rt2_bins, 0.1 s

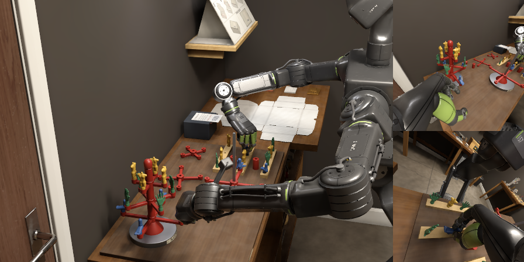R 433 -252 61, 1 0 -100, -88 47 -1, 2, tips 15 39 123, 24 55 125, 6 56 125, -10 40 63, -21 40 56. L 415 352 164, -19 -58 -79, -95 31 0, 22, tips 15 -21 124, 15 -73 125, 7 -43 74, -10 -40 66, -22 -39 60. Base. Camera 82 1457 926, 27 -87 -42, -96 -29 -3

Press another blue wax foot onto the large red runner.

0 128 128 137 128 128 128 255 128 127 129 128 127 128 128 128 128 128 128 128 128 128 128 128 128 128 128 128 128 194 128 128 128 128 128 128 128 128 128 128 128 128 128 128 128 128 128 128
